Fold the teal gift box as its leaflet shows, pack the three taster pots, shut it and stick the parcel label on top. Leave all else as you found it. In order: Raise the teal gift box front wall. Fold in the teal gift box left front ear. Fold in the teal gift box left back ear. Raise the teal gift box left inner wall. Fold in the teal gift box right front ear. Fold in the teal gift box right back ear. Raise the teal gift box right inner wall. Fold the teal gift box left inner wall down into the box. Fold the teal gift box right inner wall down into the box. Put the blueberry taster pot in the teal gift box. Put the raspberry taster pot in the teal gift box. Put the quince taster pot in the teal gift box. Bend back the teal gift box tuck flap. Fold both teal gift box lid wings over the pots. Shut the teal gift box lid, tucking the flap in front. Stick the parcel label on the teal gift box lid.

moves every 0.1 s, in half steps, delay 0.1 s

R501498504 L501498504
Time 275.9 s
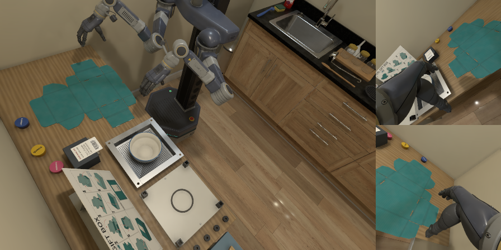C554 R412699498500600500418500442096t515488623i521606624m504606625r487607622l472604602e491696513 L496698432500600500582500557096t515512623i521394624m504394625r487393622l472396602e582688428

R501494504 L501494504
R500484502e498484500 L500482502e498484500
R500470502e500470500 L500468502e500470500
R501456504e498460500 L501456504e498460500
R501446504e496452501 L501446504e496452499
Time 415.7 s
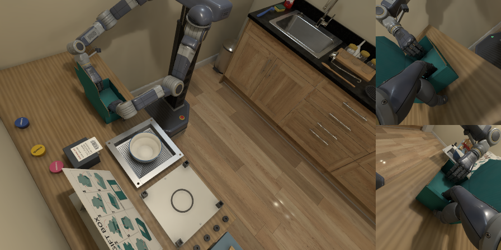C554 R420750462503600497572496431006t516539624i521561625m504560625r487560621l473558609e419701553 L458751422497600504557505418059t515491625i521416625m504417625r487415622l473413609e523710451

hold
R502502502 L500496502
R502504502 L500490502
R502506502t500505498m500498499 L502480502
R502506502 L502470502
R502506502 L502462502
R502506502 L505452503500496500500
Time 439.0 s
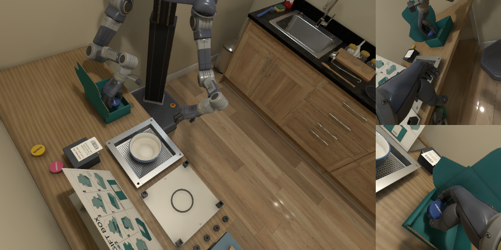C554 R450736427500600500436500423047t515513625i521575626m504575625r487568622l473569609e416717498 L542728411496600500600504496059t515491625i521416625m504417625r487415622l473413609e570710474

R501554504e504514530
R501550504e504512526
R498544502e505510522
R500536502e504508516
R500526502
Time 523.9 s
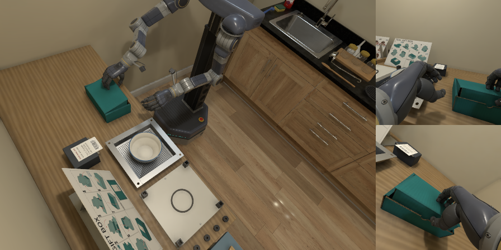C554 R445732454486598488424482437046t515519624i520578625m504582625r488576622l473577609e465703553 L489722427416554494523544587027t515474625i521433625m504432625r487432622l473430609e591733504

R509514507516500482500t500494500i501502501r500505500
R507514505512500484500
R503512504509500489500m500497500
R502512502
R502496502e496492499
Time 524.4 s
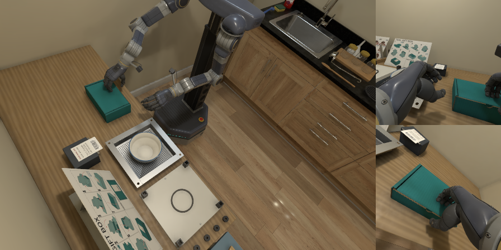C554 R447735456500600500423500436051t515514624i521581626m504579625r488580622l473582609e465701550 L489722428416554494523544587027t515474625i521433625m504432625r487432622l473430609e591733504

R502474502i500499500m500501500e492484497
R500466502
hold
R500494502
hold
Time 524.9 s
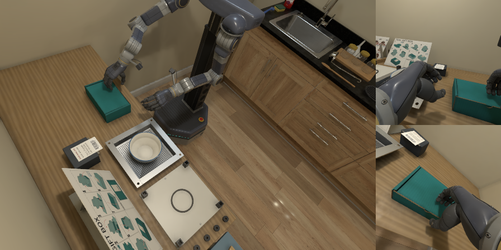C554 R448731456500600500423500436051t515514624i521580626m504580625r488580622l473582609e464699550 L489722428416554494523544587027t515474625i521433625m504432625r487432622l473430609e591733504

hold
hold
R512488541498488502500t500505500i500495500m500495500r500495500l500495500
R521478582497474505500t500512500i500488500m500488500r500488500l500488500
R524480602497468505500t500512500i500487500m500488500r500488500l500488500e492540604
R526488603496466503500t500510500i500494500m500493500r500495500l500495500e503538607
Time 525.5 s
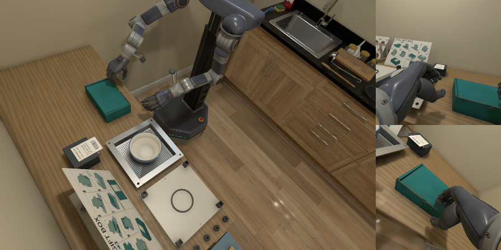C554 R451727472497600497436496423028t515525624i521568626m504568625r488569622l473570609e462705565 L489722428416554495523544587027t515474625i521433625m504432625r487432622l473430609e591733504

R526494601496464503500t500502500i500495500m500495500r500495500l500496500e517540609
R526496599494464503500t500502500e531538607
R528496599494466503500i500497499m500499500e543536607
R528494601494466503500t500508498i500495498m500498499e555532603
R528494601492466503500t500501500i500499500m500499500e566528598
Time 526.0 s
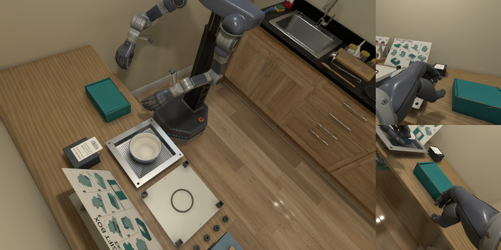C554 R457726497496600491462490408020t515529624i521563625m504565625r488565622l473568609e472715594 L489722428416554495523544587027t515474625i521433625m504432625r487432622l473430609e591733504

R525494591492470503500t500504499i500498500m500498500
R516496556496480501500t501508498i500496499m500497499
R507498519t500499501i500502500m500501500
Ri500504501
R502500500500500500500
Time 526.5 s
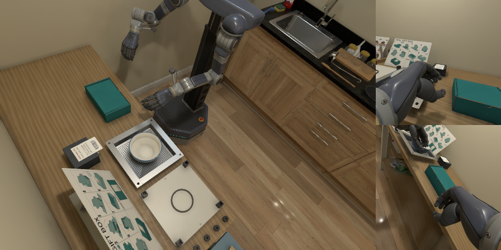C554 R461726509497599486476486404017t515531624i521563625m504564625r488565622l473567609e482718606 L489722428416554494523544587027t515474625i521433625m504432625r487432622l473430609e591733504

hold
R502498502t500499500
B501501500
B508506501
B520514503
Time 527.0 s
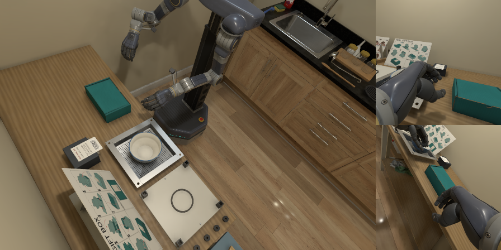C554 R461725508497599486476485404020t515529624i521564625m504564625r488565622l473567609e482719605 L489721427416554494523544587027t515474625i521433625m504432625r487432622l473430609e591733503

B531521505
B535524506
B530521505
B517512503
hold
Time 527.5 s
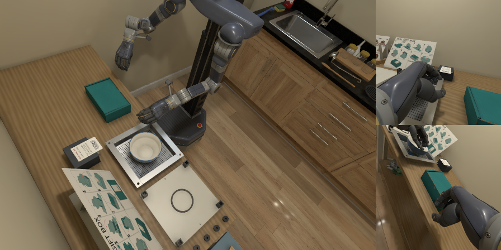C554 R456726486497599487478487403020t515529624i521564625m504565625r488565622l473567609e476718585 L485723405416555493521543588027t515474625i521433625m504432625r487432622l473430609e587733485

hold
hold
hold
hold
hold
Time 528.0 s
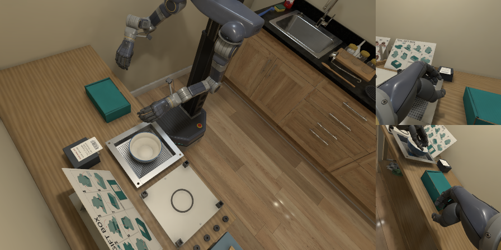C554 R456726489497599486477486404020t515529624i521564625m504565625r488565622l473567609e476718586 L486722408416554493521544587027t515474625i521433625m504432625r487432622l473430609e587733486

hold
hold
hold
hold
R467500482504490497500 L477502479490502489500t500508500i500492500m500492500r500492500l500492500
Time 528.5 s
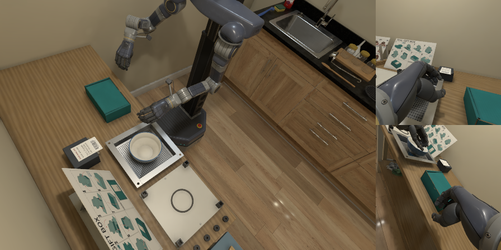C554 R456725489497599486477486404020t515529624i521564625m504565625r488565622l473567609e476719586 L486722408416554493521544587027t515474625i521433625m504432625r487432622l473430609e587733486

R433498467507482495500 L452502462481502478500t500510500i500490500m500490500r500489500l500490500
R420496459509478493500 L441502456476502473500l500492500
R420496459509478495500 L443502455476502475500
R424494462507478495500 L448502459475504477500
R426494464507478495500 L450502458473504478500
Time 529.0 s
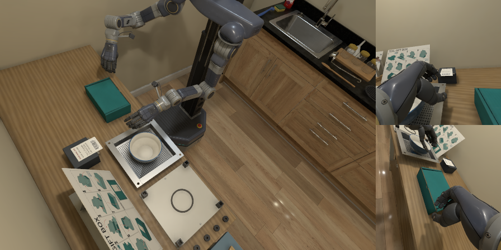C554 R436725478505600495497495400020t515529624i521564625m504565625r488565622l473567609e456704574 L472724395430569482535555576046t515484625i521423625m504422625r487421622l473420609e574732469

R424496462510480497500e447438437 L448502459471502480500
R422496460510480497500e454434428 L446502459471502482500
R422496462510480497500 L446504457471502482500
R431498465508480499500 L448504459470502484500
R461498479504488499500 L450508460470502488500
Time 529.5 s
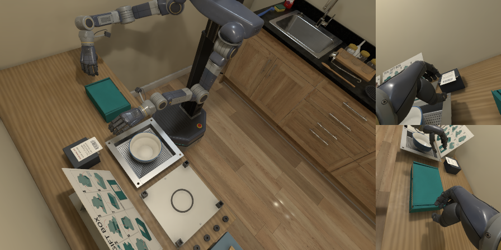C554 R415724467509599505517504402020t515529624i521564625m504565625r488565622l473567609e445687553 L457725382443573463548566558046t515484625i521423625m504422625r487421622l473420609e562727458

R489498495 L452512460474502489500
L459520467483502492500
L468528474489502495500
L484522484
hold
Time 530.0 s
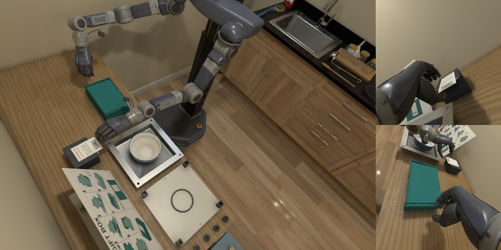C554 R413724467509599506519504402020t515529624i521564625m504565625r488565622l473567609e444685551 L446731374447571454554570547046t515484625i521423625m504422625r487421622l473420609e552721453

hold
hold
hold
hold
L493506493t500493500i500505500m500505500r500505500l500504500
L486512484
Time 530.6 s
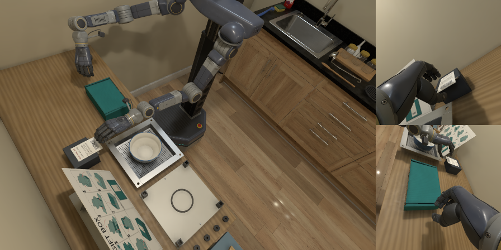C554 R413724467509599506519504402020t515529624i521564625m504565625r488565622l473567609e444686551 L446731373447571454553570547046t515483625i521423625m504423625r487422622l473420609e551721453

L481514482t500494500i500505500m500505500r500505500l500504500
L481516482t500495500i500505500m500505500r500505500l500504500
L483516482t500495500i500505500m500505500r500505500l500504500
L486514484t500495500i500505500m500505500r500505500l500504500
L491506493t500495500i500505500m500505500r500505500l500504500
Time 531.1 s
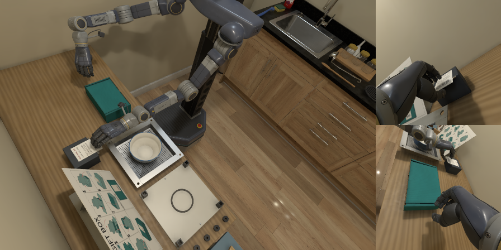C554 R413724467509599506519504402020t515529624i521564625m504565625r488565622l473567609e444686551 L441736368447571454553570547027t515474625i521432625m504431625r487430622l473427609e542715452

Lt500495500i500505500m500505500r500505500l500505500
Lt500495500i500505500m500505500r500506500l500505500
Lt500495500i500505500m500505500r500506500l500505500
L504498499t500494500i500505500m500505500r500506500l500505500
Lt500494500i500505500m500505500r500506500l500505500
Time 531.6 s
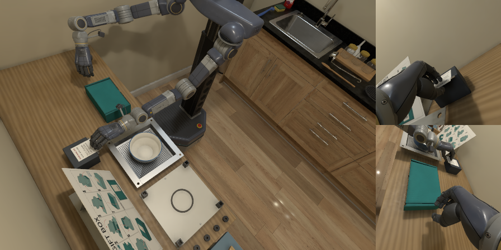C554 R413724467509599506519504402020t515529624i521564625m504565625r488565622l473567609e444686551 L439737368447571454553570547011t515466625i521440625m504439625r487439622l473435609e541714452

Lt500494500i500505500m500505500r500506500l500505500
Lt499494500r500506500l500505500
Lt500495498i500502499m500501499l500507500
Lt501491496i500505498m501502498r500503499
Lt502487494i500508497m501504497r501504498
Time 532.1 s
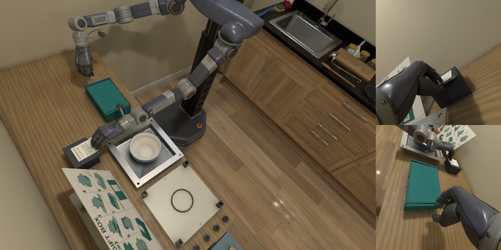C554 R413724467509599506519504402020t515529624i521564625m504565625r488565622l473567609e444685551 L440736368447571453553571547002t515460625i521443626m504443626r487446623l473444610e541714452

Lr501504498
Lt501490496m500504498l500501500
Lm500504499
hold
hold
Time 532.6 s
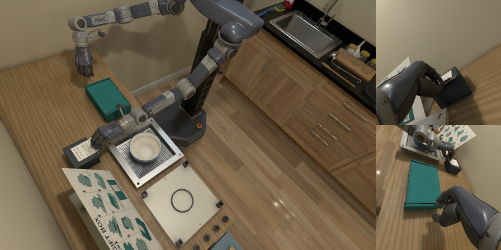C554 R413724467509599506519504402020t515529624i521564625m504565625r488565622l473567609e444686551 L439736367447571453553571546000t516458623i521444625m504444625r488446622l473447609e541714452

Li499507497
L504502501
L502490502
L500476498
L497462496
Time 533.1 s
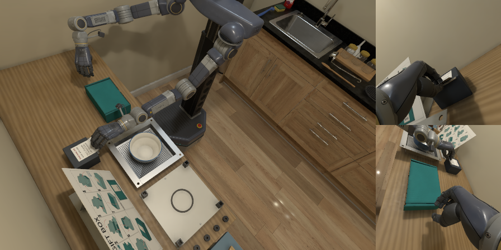C554 R413724467509599506519504402020t515529624i521564625m504565625r488565622l473567609e444686551 L439734367447571453554570547000t515457623i520445625m504445625r488448621l473447609e542714451

L495454495
L493444491
L490438489
L488434498
L490438514
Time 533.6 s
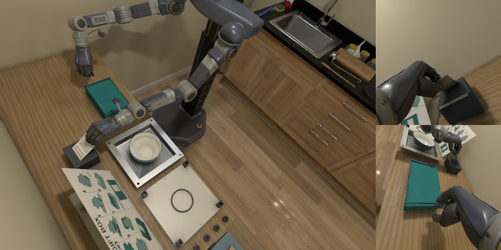C554 R413724467509599506519504402020t515529624i521564625m504565625r488565622l473567609e444686551 L436719365447571454553570547000t515456623i520445625m504445625r488450620l473447609e542710445

L494456547
L497478579
L501492597t501493498r500499500e509536553
L502494605
L503496607500502500500
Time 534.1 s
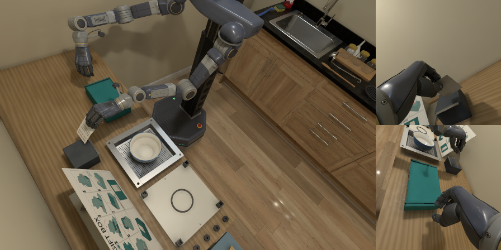C554 R413724467509599506519504402020t515529624i521564625m504565625r488565622l473567609e444685551 L435713386447571454553570547000t515456623i520445625m504445625r488449620l473447609e543717456

L502496605
L502498605
L501500607
L501500607500502500500
L503500607
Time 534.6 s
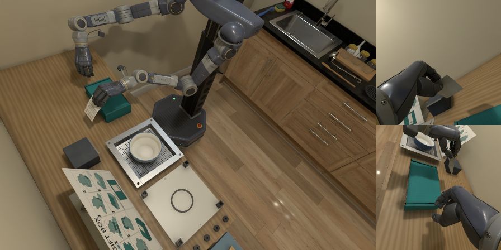C554 R413724467509599506519504402020t515529624i521564625m504565625r488565622l473567609e444685551 L434713416446571454554570546000t515456623i520445625m504445625r488449621l473447609e548724469

L502498605
L500498603500502500500
L502496599
L502498589
L501498554
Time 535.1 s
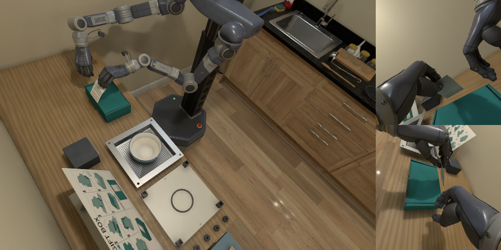C554 R413724467509599506519504402020t515529624i521564625m504565625r488565622l473567609e444685551 L434712443446571455554571545000t515456623i520445625m504445625r488449621l473447609e550726477

L502498518
hold
hold
hold
hold
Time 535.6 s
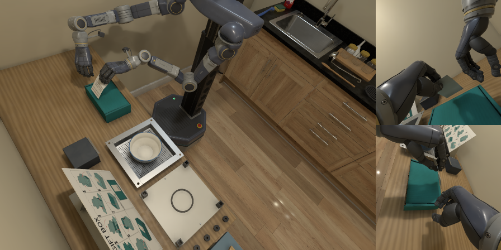C554 R413724467509599506519504402020t515529624i521564625m504565625r488565622l473567609e444685551 L434712446446571455555570545000t515456623i520445625m504445625r488449621l473447609e549726478

L506514503502498502500
L513528506505494503500
L519534509
L522532515500498502500
L523530517
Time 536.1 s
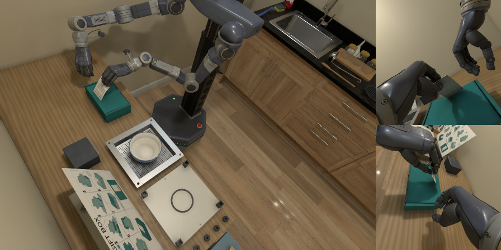C554 R413724467509599506519504402020t515529624i521564625m504565625r488565622l473567609e444685551 L437719448446571455552571548000t515456623i520445625m504445625r488449621l473447609e554728479

R506498497500498502500 L523532517
R519502475500486502500 L520534515
R536506451500474500500 L518532512
R542508442500470500500 L513530506500502500500
R543508444500474500500 L508528503500502498500
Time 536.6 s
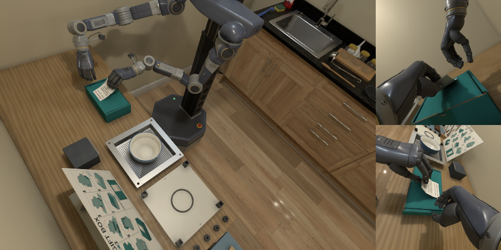C554 R419726458508599507534504406020t515529624i521564625m504565625r488565622l473567609e446683541 L442728452446571455552571548000t515456623i520445625m504445625r488449621l473447609e560730479

R539508448500482500500 L506524501498504498500
R538510454500488500500 L502520502496504499500
R535514461 L502512502498502498500
R530516468e511498476
R521520479
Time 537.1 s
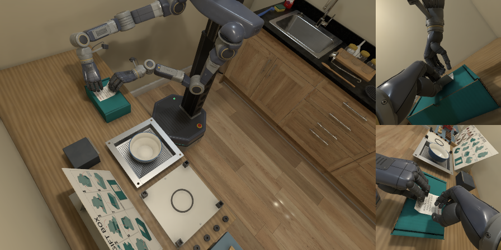C554 R428729446507599508543505410020t515529624i521564625m504565625r488565622l473567609e449682530 L442733452446571455554571545000t515456623i520445625m504445625r488449621l473447609e562731479

R512522488 Li500507497m500504498r500499500
R508524497
R504520499
R502518502
R502516502
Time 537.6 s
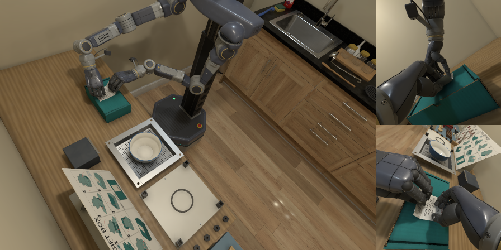C554 R430735444507599508543504410019t515529624i521564625m504563624r488565622l473567609e451684528 L442733452446571455554571546000t516457623i521446624m504445625r488448621l473447609e562731479

R501516504 L502500500
Rm499502502
Rm499503502
Rm499503503r500502500
Ri500501500m499504503
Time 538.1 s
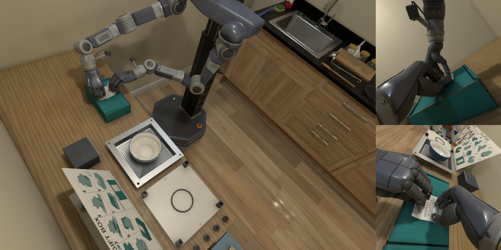C554 R430735444507600507543503410019t515529624i521564625m504562624r488564621l473567609e451684528 L442733452446571455554571545000t516457623i521446624m504445625r488448621l473447609e562731479

Rm499505503
Ri500502500 L500498498
Rm500506504r500501501
Rm500507504 L500500498
Rt500501500
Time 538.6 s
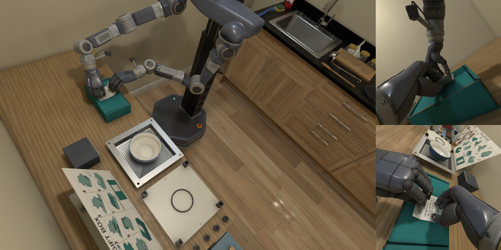C554 R430735444507600507543503410020t515529624i521565625m504562624r488565621l473567609e451684528 L442733452446571455554571545000t516457623i521446624m504445625r488448621l473447609e562731479

Ri500499500m500508504r499501501
hold
Rm499509505 Lt501496499i500503499m500502499
R501516506504500499500 Lt501500500i500501500m500501500
Rm499510505 Lt500502500i500498500m500498500r500498500l500498500
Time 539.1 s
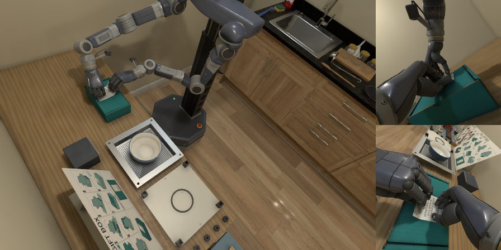C554 R430735444506600506544503410019t515530624i521564625m504562624r487565622l473567609e451684528 L442733452446571455554571545000t516457624i521445625m504445625r488448621l473447609e562731479

Rm499511505r500501500 Lt500503500i500497500m500497500r500497500l500497500
Lt500504500i500496500m500496500r500495500l500495500
Rm499512505 Lt499510500i500492500m500492500r500491500l500492500
Lt499513500m500493500r500490501
Rm500513505 Lt499513501i500495501m500495501l500493500
